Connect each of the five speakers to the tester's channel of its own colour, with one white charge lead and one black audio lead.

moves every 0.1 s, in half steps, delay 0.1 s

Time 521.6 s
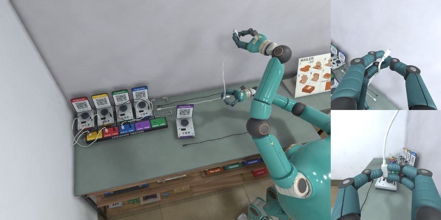C553 R587779483403498474474495596008t500485629i512511630m488511631e712801476 L582665479449522583570455555000t500505643i512489647m488500641e594701380

R524490506524506489500 L469584465487520475500
R525488507526504490500e537446531 L469586465485520474500
R526490505525502487500e534444528 L471586466483520473500
R525490507525502487500e529448523 L471586466483522473500
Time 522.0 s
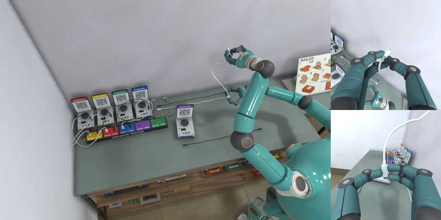C553 R593777484403510478477479595008t500485629i512511631m488511631e719791482 L576685472466537586568447550000t500505643i512489647m488500641e578710370

R524490506525502487500 L469586465483522473500
R523490503525502487500 L469586465482520475500
R524488504525500487500 L472582464481520474500
R526490505525500487500 L471586466481520474500
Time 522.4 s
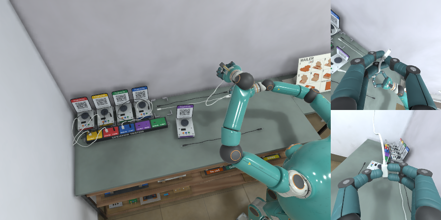C553 R599774485405525484475462589008t500485629i512511631m488511631e726778488 L569706462491554583564439546000t500505643i512489647m488500641e566723359

R524490506525498487500 L470586468481520474500
R522490505523498486500 L471588466481518474500
R524490506523498486500 L471586466481518474500
R524488504524498484500 L471586466478518475500
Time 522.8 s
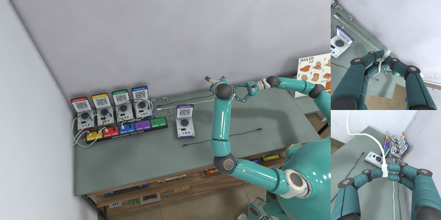C553 R604772486408537489469449580008t500485629i512511631m488511631e730769489 L564725455514565575559434546000t500505643i512489647m488500641e561733353

R524488504524496484500 L471588466478518475500
R524490506523496486500 L470588468478518475500
R523492503523494486500 L470588468477518477500
R524488506522494485500 L474584469479518478500
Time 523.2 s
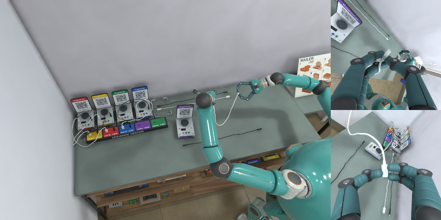C553 R609771487412548493462440571008t500485629i512511630m488511631e731764489 L558742448534571562553431549000t500505643i512489647m488500641e559739352

R522490505516496487500 L479570473487510486500e494522493
R520492504509498493500 L485552478493504495500
R513494501503498497500 L493526486
R504498500 L499508497
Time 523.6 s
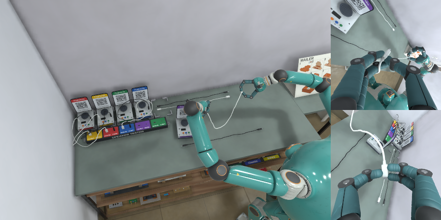C553 R613769488416554496456436563008t500485629i512511631m488511631e733759490 L554756442545572553551431551000t500505643i512489647m488500641e557745351

hold
hold
hold
hold
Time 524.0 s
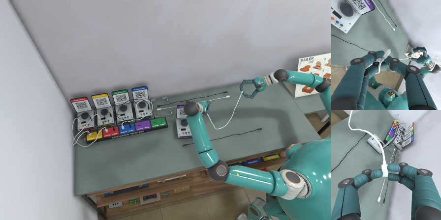C553 R613769488416555496455436563008t500485629i512511631m488511631e734759490 L554756442544572553551431552000t500505643i512489647m488500641e557745350

hold
hold
hold
hold
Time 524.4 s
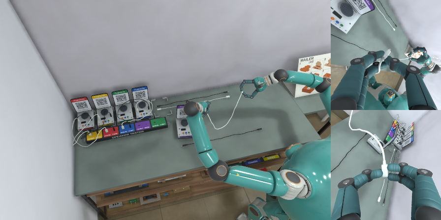C553 R613769488416555496455436563008t500485629i512511631m488511631e734759490 L554756442544572553551431552000t500505643i512489647m488500641e557745350

hold
hold
B500502499
B500504498
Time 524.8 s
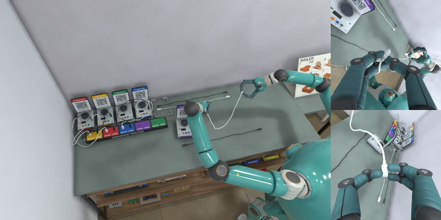C553 R613769488416555496455436563008t500485629i512511630m488511631e734759490 L555756442544572553551431552000t500505643i512489647m488500641e557745350

B500506497
B500507497
B500509496
Rt500504499m500495498 B500510495
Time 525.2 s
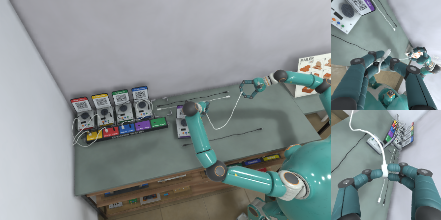C553 R612769487416555497456436563008t500485629i512511631m488511631e732759487 L553756442545572553551431551000t500505643i512489647m488500641e554745350

B500512494
B500514493
B500515492
B500517492
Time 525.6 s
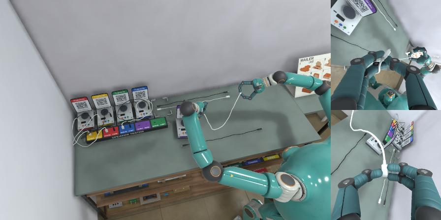C553 R610769485416555498457436564008t500485630i512510630m488510631e731759484 L550756442546572552552431550000t500505643i512489647m488500641e551745349

B501518491
B501520490
B500521490
B500522489
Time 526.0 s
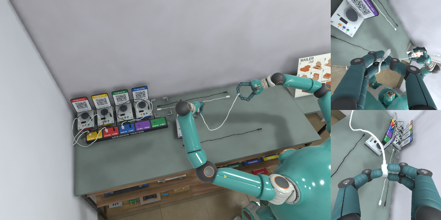C553 R607769483416555501459436565008t500485630i512510630m488510631e727759479 L545756441547572550554431549000t500505643i512489647m488500641e544745349

B500524488
B500525487
B500526487
B501528487
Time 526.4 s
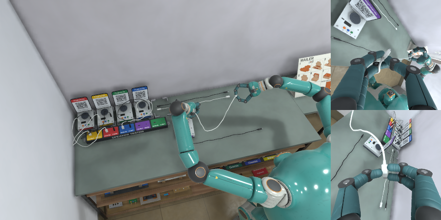C553 R603769480416555504461436567008t500485630i512510630m488510631e723759471 L540756441549572549556431547000t500505643i512489647m488500641e535745349

B501529486
B501530485
B500531485
B500533484
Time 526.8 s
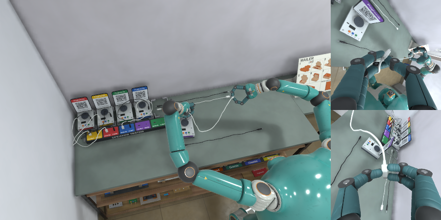C553 R597769477417555507464436568008t500485630i512510630m488510631e717759463 L533756440551572546558431544000t500505643i512489647m488500641e524745348

B501533483
B501534483
B501535483
B500536483
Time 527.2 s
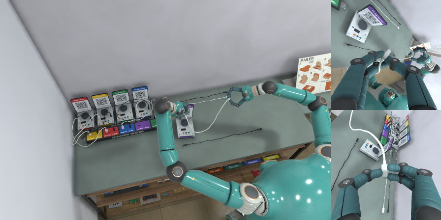C553 R591769473417555512468436570008t500485630i512510630m488510631e710759454 L524756440553572544560431541000t500505643i512489647m488500641e511745349

B500536482
B501537482
B501538481
B501539481
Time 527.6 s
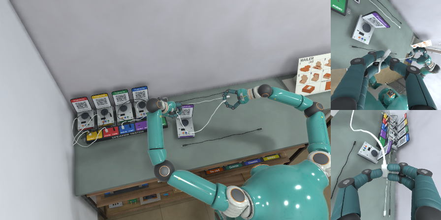C553 R584769470418554516472436572008t500485630i512510630m488510631e702759444 L516756440556572541562431538000t500505643i512489647m488500641e498745350

B501539481
B501539481
L500500500 B501539480
B501540480
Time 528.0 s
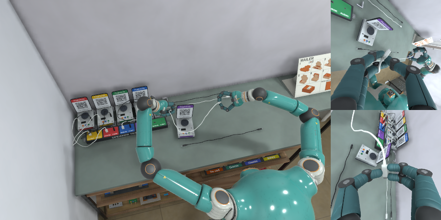C553 R576769467419555521476436573008t500485630i512510630m488510631e692759434 L506756441558572537564431534000t500505643i512489647m488500641e483745352

B500541480
B500540481
B501540480
B501540480
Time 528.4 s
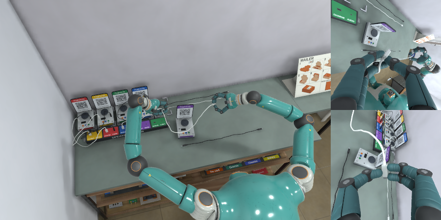C553 R567769463420555526481436575008t500485630i512510630m488510631e682759424 L496756442560572534566431530000t500505643i512489647m488500641e468745355

B501541480
B501541480
B501540480
Rt500505497m500496497 B501540481
